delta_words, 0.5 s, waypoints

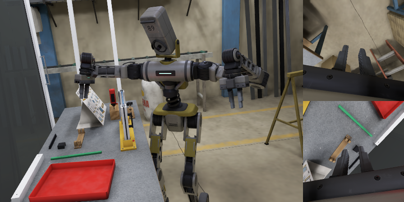R -406 373 1339, -20 97 -15, -47 -23 -86, 23. L 333 374 1015, 6 97 -25, 77 -20 -61, 24. Base. Camera 1436, -2 31 95, 100 8 0

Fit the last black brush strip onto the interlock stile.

R left 8 down 8 away 1 cw 7 tipright 1 open 3 L right 0 tipaway 0
